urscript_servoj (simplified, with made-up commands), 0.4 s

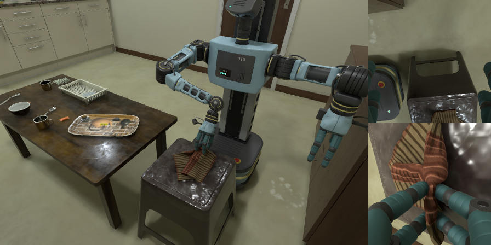R joints 82 12 -106 104 42 -79 -75, 472 30 47, 57 2 -82, -82 5 -56, 0, tips 21 -7 132, 19 10 132, -19 10 131, -19 -4 131. L joints 108 66 -89 77 -87 108 7, 489 446 277, 0 0 -100, 100 -9 0, 112, tips 19 66 131, 19 -66 131, -19 -66 131, -19 66 131. Torso joints 370. Camera 1128 350 705, -69 -44 -57, -54 84 1
right: servoj([1.4273, 0.2176, -1.8420, 1.8164, 0.7395, -1.3870, -1.3143])
right: rq_move(254)
right: set_thumb([0.021, -0.007, 0.132])
right: set_index([0.019, 0.010, 0.132])
right: set_middle([-0.019, 0.010, 0.131])
right: set_ring([-0.019, -0.004, 0.131])
left: servoj([1.8860, 1.1574, -1.5553, 1.3508, -1.5135, 1.8910, 0.1180])
left: rq_move(0)
left: set_thumb([0.019, 0.066, 0.131])
left: set_index([0.019, -0.066, 0.131])
left: set_middle([-0.019, -0.066, 0.131])
left: set_ring([-0.019, 0.066, 0.131])
set_torso([0.370])

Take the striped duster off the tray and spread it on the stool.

right: servoj([1.3559, 0.1765, -1.9583, 1.9248, 0.5620, -1.4723, -1.1614])
right: rq_move(255)
right: set_thumb([0.019, 0.021, 0.113])
right: set_index([0.019, -0.031, 0.101])
right: set_middle([-0.019, -0.028, 0.103])
right: set_ring([-0.019, 0.032, 0.101])
